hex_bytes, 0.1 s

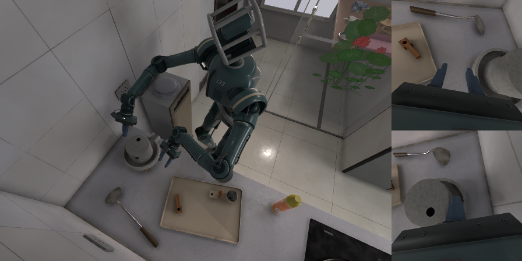R -420 919 541, -21 77 -61, -94 1 34, 0. L -183 950 380, -47 75 -47, -72 -1 70, 44. Base. Camera 1101, 0 85 52, 100 0 0

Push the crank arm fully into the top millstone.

800800800800800800FFF7DD6D984B78A80F88182A800800800
